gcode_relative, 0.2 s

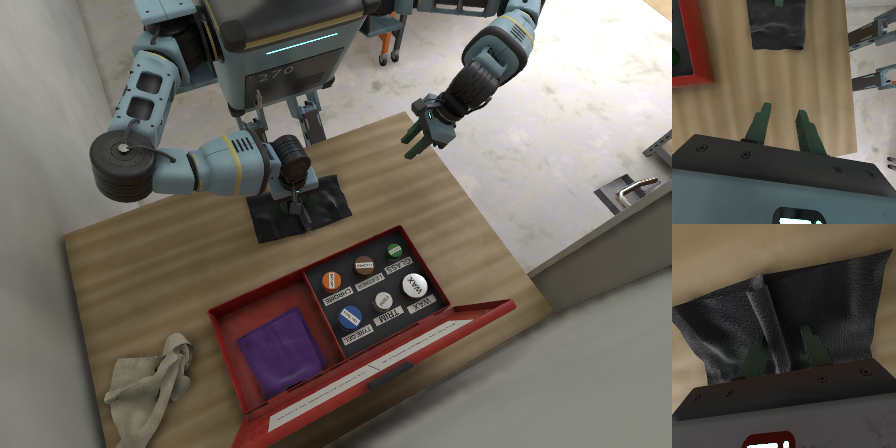R 378 -125 834, 1 0 -100, -10 -99 0, 46. L 420 161 978, -15 -39 -91, -94 34 1, 36. Base. Camera 838 -279 1690, -38 24 -89, 44 90 5

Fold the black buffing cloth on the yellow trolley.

T1 G91 G1 X0.0 Y0.0 Z0.0 A0.0 B0.0 C0.0 S44.5
